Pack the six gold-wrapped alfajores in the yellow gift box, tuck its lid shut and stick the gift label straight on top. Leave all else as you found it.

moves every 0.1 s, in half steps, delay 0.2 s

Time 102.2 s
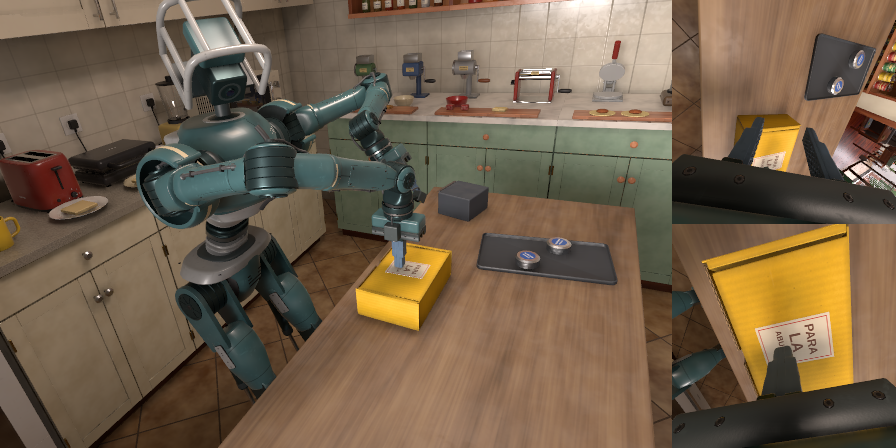C527 R527639470500600500587500451000e472559427 L543616516546585474574447458050e529562604

L501500499
hold
hold
hold
hold
hold
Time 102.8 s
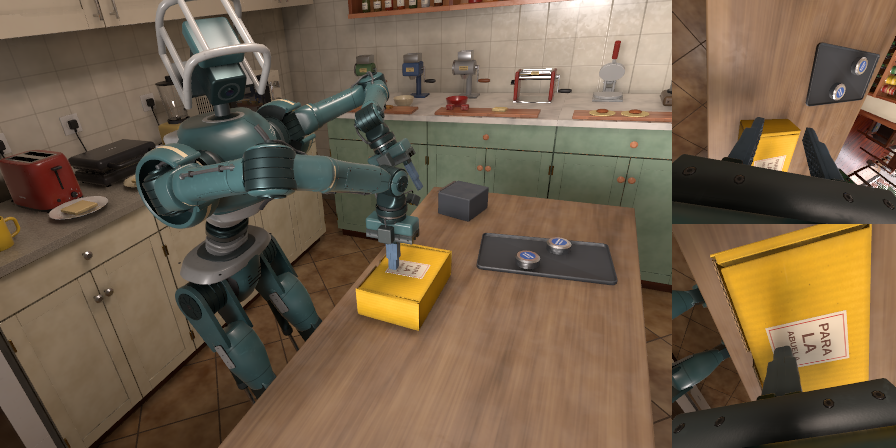C527 R526641471501600500587499451000e472560427 L544615518543587475575450457050e528562606

L503502500
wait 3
R498486496
R495462490501502501512
R484450467500502500500
R470454444500500500525
R462462423
R460468421500500500519e438478447
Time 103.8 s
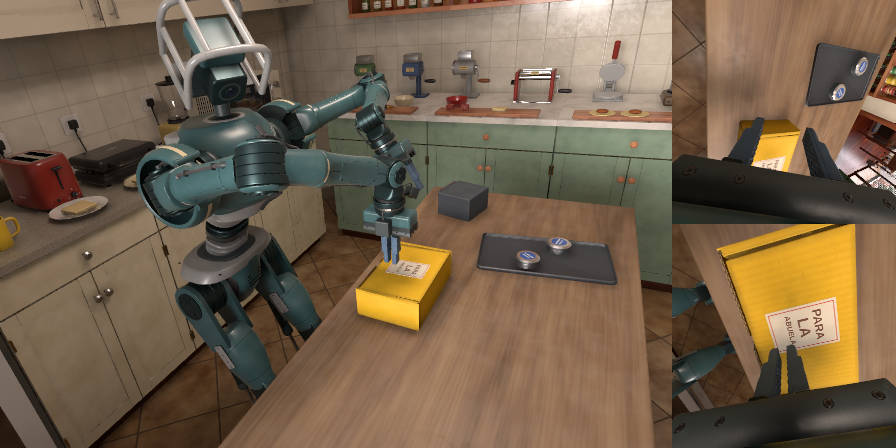C527 R523634467500600500587500450014e469556424 L544615518543587475575450457050e528563606

R460470419e435480450
R459470420499500501516
R457470419
R460474424
R476484452
